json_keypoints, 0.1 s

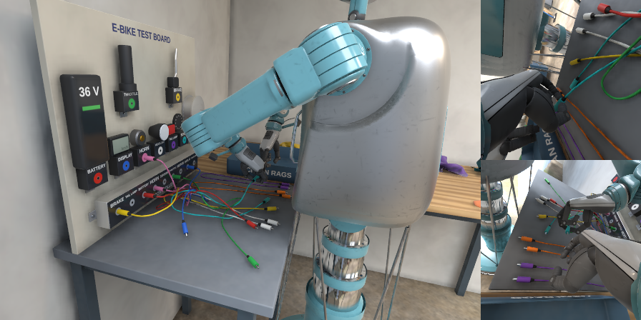R 317 -214 88, -18 -13 -97, 25 95 -17, 12, tips 17 28 106, 18 66 108, 6 43 74. L 329 -93 61, 5 -45 -89, 100 -1 6, 0, tips 18 -35 105, 18 -57 108, 7 -44 62. Base. Camera -46 750 429, 44 -84 -30, -88 -47 4
{"right": {"points": [338.4, -197.9, 204.5, 312.7, -228.8, 90.3, 320.6, -198.2, 84.8], "thumb": [17.3, 27.8, 106.5], "index": [17.7, 66.3, 107.9], "middle": [6.3, 43.5, 74.0]}, "left": {"points": [323.9, -38.7, 167.7, 339.7, -92.6, 61.1, 319.3, -92.4, 59.9], "thumb": [17.7, -35.5, 105.3], "index": [18.4, -57.4, 107.7], "middle": [6.7, -44.5, 62.2]}, "base": [0.0, 0.0, 0.000]}

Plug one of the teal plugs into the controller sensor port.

{"right": {"points": [338.0, -198.0, 204.8, 312.3, -229.1, 90.6, 320.4, -198.0, 85.0], "thumb": [17.4, 27.4, 106.8], "index": [17.6, 66.5, 108.0], "middle": [6.0, 43.6, 74.7]}, "left": {"points": [333.2, -21.9, 183.8, 356.2, -73.0, 77.2, 336.5, -76.0, 76.2], "thumb": [18.5, -43.8, 101.7], "index": [20.5, -46.9, 100.7], "middle": [6.8, -45.0, 62.2]}, "base": [0.0, 0.1, 0.000]}
